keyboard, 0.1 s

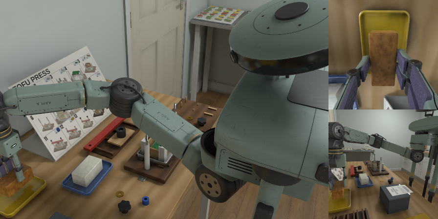R -450 711 743, 1 100 0, -90 1 44, 45. Base. Camera 802, 1 54 84, 100 -1 0

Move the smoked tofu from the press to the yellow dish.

> a1 f1 s1 x2
